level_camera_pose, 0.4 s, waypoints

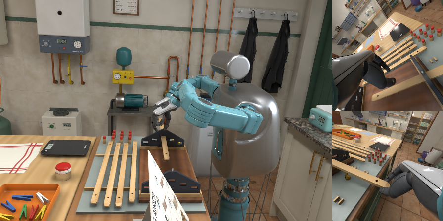R -2 556 1552, 4 87 -50, -100 0 -9, 8, tips 16 30 124, 15 62 125, 6 45 62. L 2 482 1204, 1 100 1, 96 -1 28, 14, tips 15 -27 124, 16 -67 125, 7 -44 75. Base. Camera 1516, 2 31 95, 100 -6 0
R499639638504587450400500491008t500500500i500500500m500500500 L501621551501600501596499528014t500500500i500500500m500500500 B500500500

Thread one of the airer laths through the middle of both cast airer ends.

R502639613504586450400500492000t501513496i502487496m500500501 L500620526500600500593500536014
